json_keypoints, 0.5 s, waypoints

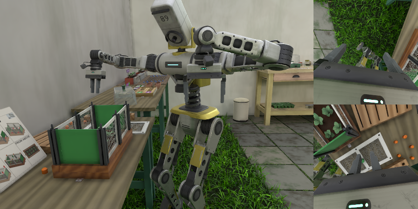R 385 -370 255, 21 8 -98, 39 -92 1, 26. L 351 360 292, 0 0 -100, 50 -87 0, 110. Base. Camera 976 793 457, -66 -71 -23, -73 69 -5
{"right": {"points": [360.3, -379.4, 371.6, 376.1, -348.6, 254.4, 394.0, -391.2, 254.7]}, "left": {"points": [350.9, 360.2, 411.7, 383.2, 303.9, 291.6, 318.4, 416.5, 291.7]}, "base": [0.0, 0.0, 0.000]}

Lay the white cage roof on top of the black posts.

{"right": {"points": [360.5, -378.3, 371.8, 376.3, -347.5, 254.6, 394.2, -390.1, 255.0]}, "left": {"points": [350.3, 361.1, 411.8, 382.7, 304.8, 291.8, 317.7, 417.4, 291.8]}, "base": [36.9, -2.0, -0.080]}
